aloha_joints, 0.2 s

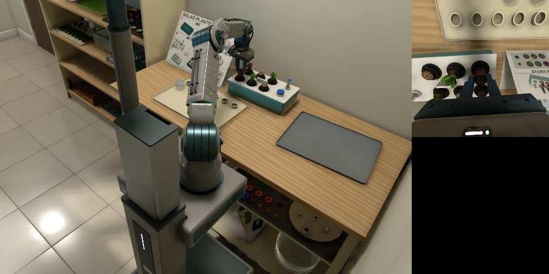R joints -41 58 -36 57 31 66 6, 695 290 134, 13 1 -99, -8 100 0, 28. Torso joints 515. Base. Camera -504 -473 906, 59 47 -66, 65 -76 4
[-0.723, 1.010, -0.637, 0.991, 0.538, 1.154, 0.106, 0.26, 0.515, 0.000, 0.000, 0.000]

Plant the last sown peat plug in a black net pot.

[-0.727, 1.027, -0.634, 1.016, 0.551, 1.117, 0.096, 0.20, 0.516, 0.000, 0.000, 0.000]
